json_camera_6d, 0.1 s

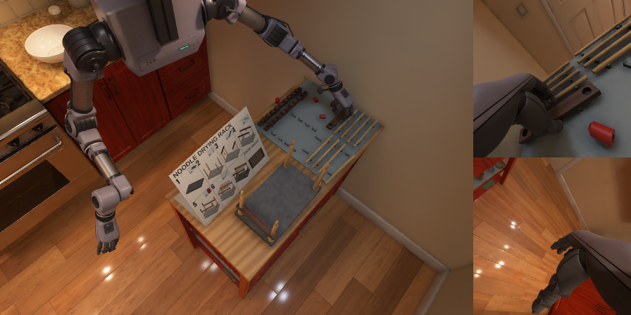R -511 296 1167, -61 34 71, 44 89 -5, 96, tips 15 -12 123, 26 105 124, 5 106 125, -16 106 122, -40 102 103. L 509 -211 1480, 9 59 80, -71 -52 46, 34, tips 15 -22 124, 23 -71 125, 5 -71 125, -11 -40 66, -27 -37 59. Base. Camera 1204, 0 -51 -86
{"right": {"position": [-0.511, 0.296, 1.167], "rotation": [0.657, -0.284, 0.699, 0.443, 0.895, -0.053], "gripper": 0.096, "thumb": [0.015, -0.012, 0.123], "index": [0.026, 0.105, 0.124], "middle": [0.005, 0.106, 0.125], "ring": [-0.016, 0.106, 0.122], "little": [-0.040, 0.102, 0.103]}, "left": {"position": [0.509, -0.211, 1.480], "rotation": [-0.694, 0.618, -0.370, -0.714, -0.524, 0.464], "gripper": 0.034, "thumb": [0.015, -0.022, 0.124], "index": [0.023, -0.071, 0.125], "middle": [0.005, -0.071, 0.125], "ring": [-0.011, -0.040, 0.066], "little": [-0.027, -0.037, 0.059]}, "base": [0.000, 0.000, 0.000]}

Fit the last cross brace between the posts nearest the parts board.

{"right": {"position": [-0.511, 0.296, 1.168], "rotation": [0.657, -0.284, 0.698, 0.443, 0.895, -0.053], "gripper": 0.096, "thumb": [0.015, -0.012, 0.123], "index": [0.026, 0.105, 0.124], "middle": [0.005, 0.106, 0.125], "ring": [-0.016, 0.106, 0.122], "little": [-0.040, 0.102, 0.103]}, "left": {"position": [0.509, -0.206, 1.488], "rotation": [-0.694, 0.618, -0.369, -0.714, -0.525, 0.463], "gripper": 0.034, "thumb": [0.015, -0.023, 0.124], "index": [0.022, -0.071, 0.125], "middle": [0.005, -0.072, 0.126], "ring": [-0.011, -0.041, 0.066], "little": [-0.027, -0.037, 0.060]}, "base": [0.000, 0.000, 0.000]}
